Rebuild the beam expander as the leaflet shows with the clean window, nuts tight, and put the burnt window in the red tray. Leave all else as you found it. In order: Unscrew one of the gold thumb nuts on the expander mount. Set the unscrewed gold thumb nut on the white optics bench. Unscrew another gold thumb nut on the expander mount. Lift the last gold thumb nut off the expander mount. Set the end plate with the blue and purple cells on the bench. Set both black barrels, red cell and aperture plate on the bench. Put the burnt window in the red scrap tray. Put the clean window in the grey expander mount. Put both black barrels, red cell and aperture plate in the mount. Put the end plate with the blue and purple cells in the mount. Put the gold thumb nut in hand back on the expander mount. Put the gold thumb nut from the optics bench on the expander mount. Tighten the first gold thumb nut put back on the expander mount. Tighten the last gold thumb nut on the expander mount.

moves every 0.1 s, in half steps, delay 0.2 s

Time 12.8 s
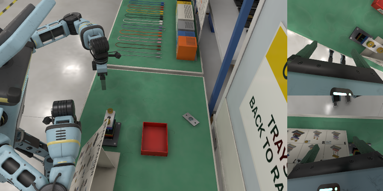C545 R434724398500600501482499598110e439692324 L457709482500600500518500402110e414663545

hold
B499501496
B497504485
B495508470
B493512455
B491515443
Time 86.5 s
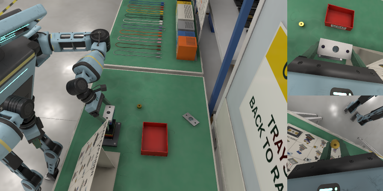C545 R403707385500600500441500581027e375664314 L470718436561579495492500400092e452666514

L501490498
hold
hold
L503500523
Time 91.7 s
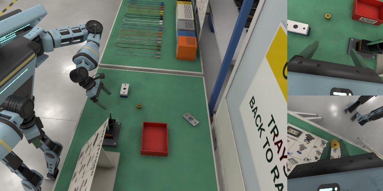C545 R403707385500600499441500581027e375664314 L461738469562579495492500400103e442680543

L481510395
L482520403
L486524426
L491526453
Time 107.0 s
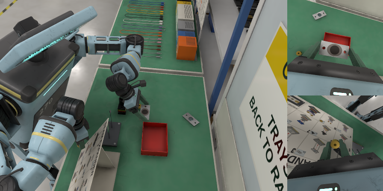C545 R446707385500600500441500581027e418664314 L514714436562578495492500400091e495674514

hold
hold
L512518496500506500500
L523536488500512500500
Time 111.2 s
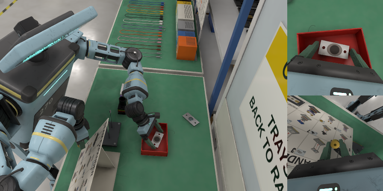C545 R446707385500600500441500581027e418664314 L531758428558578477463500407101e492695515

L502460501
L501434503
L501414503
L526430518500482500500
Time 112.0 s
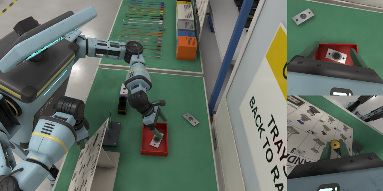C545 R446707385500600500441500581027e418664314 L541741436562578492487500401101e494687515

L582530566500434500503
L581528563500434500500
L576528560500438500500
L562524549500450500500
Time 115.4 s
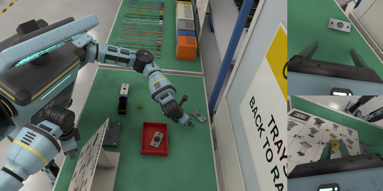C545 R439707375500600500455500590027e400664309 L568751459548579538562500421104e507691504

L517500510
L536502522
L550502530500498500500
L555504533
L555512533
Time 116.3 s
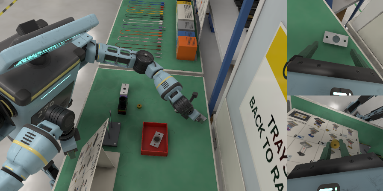C545 R439707375500600500455500590027e400664309 L585754469548579539563500422104e507692501

L520514517
L511506509
hold
hold
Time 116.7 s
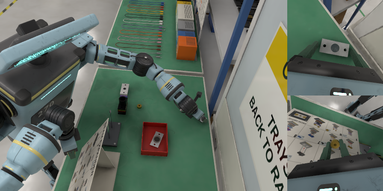C545 R439707375500600500455500590027e400664309 L590758474548579539562500422104e506693499

L500500500500500500476
hold
hold
hold
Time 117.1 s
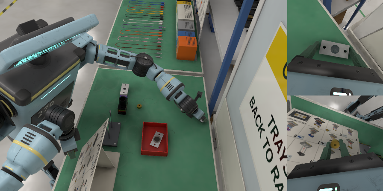C545 R439707375500600500455500590027e400664309 L590758474548579538562500422091e506693499

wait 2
L500480500
L498456499
L492428493500502500500
L481414489500506500500
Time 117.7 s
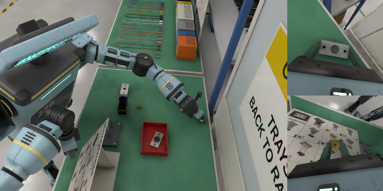C545 R439707375500600500455500590027e400664309 L590756474548579538562500422091e507691501

L460420473500514500500
L440438459500520500500
L430452450500524500500
L423460446500528500500
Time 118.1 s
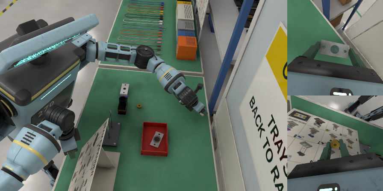C545 R439707375500600500455500590027e400664309 L584739469551579534556500417091e507684510

L419464444502530501500
L418466446502528501500
L419466444499528502500
L419466444499528502500
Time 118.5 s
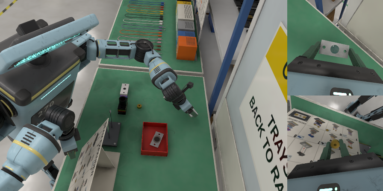C545 R439707375500600500455500590027e400664309 L568730458557578524538500407091e507681516

L419466444500528500500
L419466444500530500500
L419464444500530500500
L418464443502528501500
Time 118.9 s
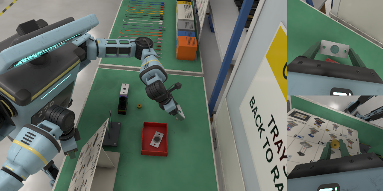C545 R439707375500600500455500590027e400664309 L550723446561579511518500402091e507678516

L419466444502528501500
L419464444500528500500
L421466445499528502500
L423468449499526502500
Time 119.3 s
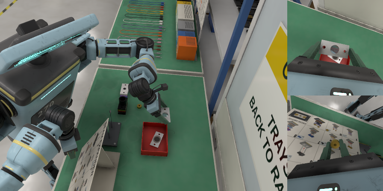C545 R439707374500600500455500590027e400664309 L533715433562579498496500400091e508675510

L439474458500520500500
L458482472500514500500
L480492486
L495496497500502500500
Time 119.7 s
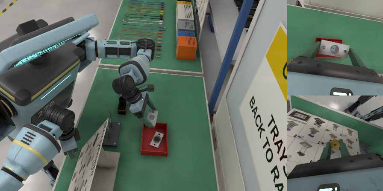C545 R439707374500600500455500590027e400664309 L518709423560579487479500402091e509673502

hold
L500500500
hold
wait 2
B497499502
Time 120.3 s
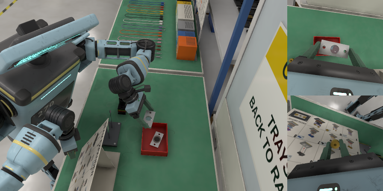C545 R439707375500600500455500590027e400664309 L517708422560579486477500403091e509673502

B487494506
B474488513
B462482520
B453478524
B447475527
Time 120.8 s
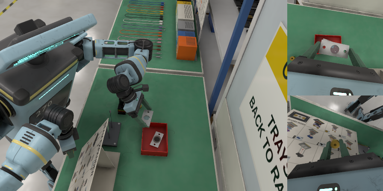C545 R434708376499600500453500588027e394664310 L510709426560579488480500402091e497673507

B446474528
B449476527
B455479523
B465483518
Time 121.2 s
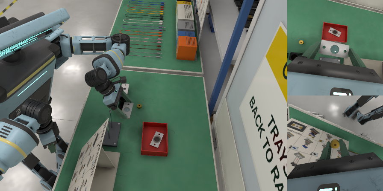C545 R413707381500600500446500584027e380664312 L485708437561579492488500401091e466673516

B477489512
B490496506
hold
hold
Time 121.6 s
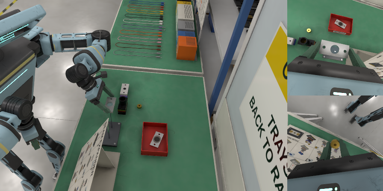C545 R401707383500600500442501581027e373664313 L470708442562579495492500400091e451673520

hold
hold
hold
hold
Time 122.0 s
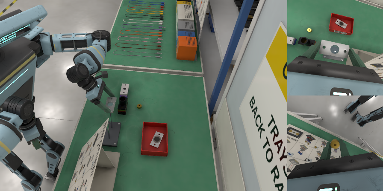C545 R402707384500600500442500581027e374664313 L472708443561579496493500400091e452673520

hold
hold
hold
L497506489
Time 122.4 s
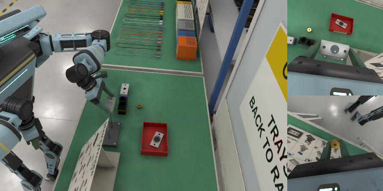C545 R402707384500600500442500581027e374664313 L471708443561579496493500400091e451673520

L496512479
L495520474
L495524474
L495524481
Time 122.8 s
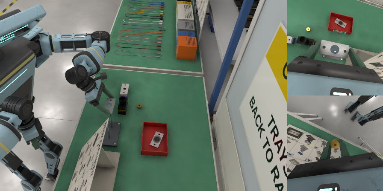C545 R402707384500600500442500581027e374664313 L471710440561579496493500400091e452674516

L498518492
L498510499
L500504500
hold
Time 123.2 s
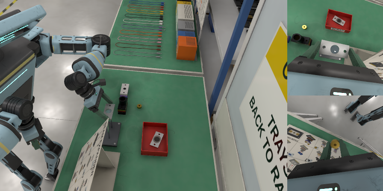C545 R402707384500600500442500581027e374664313 L470714436561579496493500400091e452676514

L500500500
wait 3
L498510499
L497520501
L499522502
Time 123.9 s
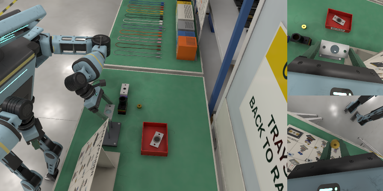C545 R402707384500600500442500581027e374664313 L470715436561579496493500400091e452677514

L499518502
L500516500
L500514500
hold
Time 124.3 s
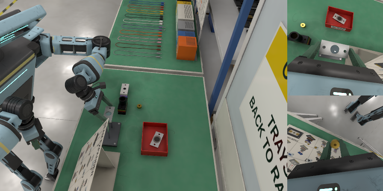C545 R402707384500600500442500581027e374664313 L470719437561579496493500400091e452679514

hold
hold
L497510501
L496518502
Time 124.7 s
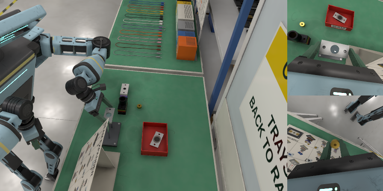C545 R402707384500600500442500581027e374664313 L470721437561579496493500400091e452680514

L497518501
L497512501
L500508500
L501506498
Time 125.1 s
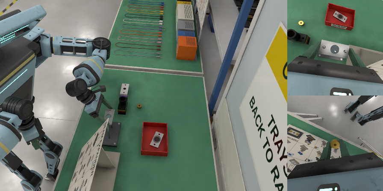C545 R402707384500600500442500581027e374664313 L470724437562579495493500400091e452681514

L502506497
L503506495
hold
L502502497
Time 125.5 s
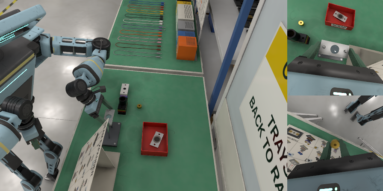C545 R402707384500600500442500581027e374664313 L470725436561579496493501400091e452682514

L501502498
L499502502
hold
hold
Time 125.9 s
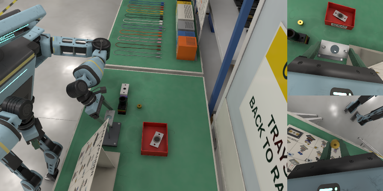C545 R402707384500600500442500581027e374664313 L470725436561579496493500400091e452682514

hold
L498516499
L498534499
L500556500
L500572500
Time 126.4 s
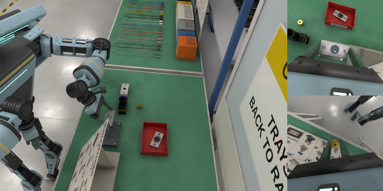C545 R402707384500600500442500581027e374664313 L470728436561579496493500400091e451684514

L500582500
L500580500
L500568500
L498554499
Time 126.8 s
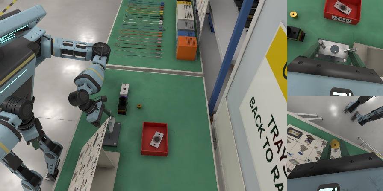C545 R402707384500600500442500581027e374664313 L470744436561579496492500400091e450692514

L500536500
L500524500
L500510500
hold
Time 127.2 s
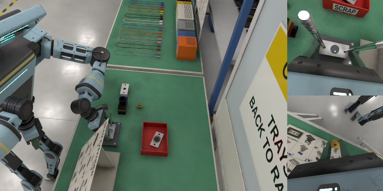C545 R402707384500600500442500581027e374664313 L470754436562579496492500400091e449696513

hold
L498502499499500502512
hold
L500498500
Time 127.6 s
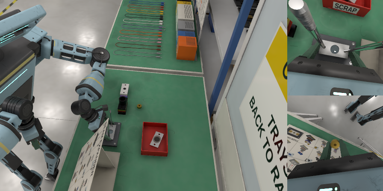C545 R402707384500600500442500581027e374664313 L470755436561579495492500400098e449696513

L497494501
L482492503
L462486505
L442472511
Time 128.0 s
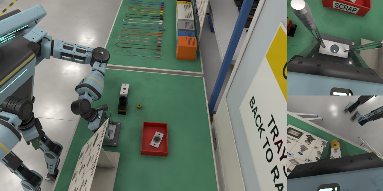C545 R402707384500600500442500581027e374664313 L468754436561579495492500400103e449696513

L436460520
L467472550
L505494580
L525506597
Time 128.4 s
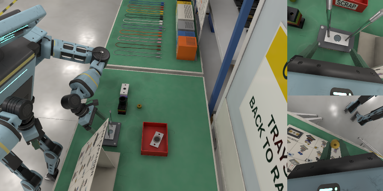C545 R402707383500600500442500581027e374664313 L457748442561579495492500400103e448695517

L530508598
L529508595
L527510594
L527508594
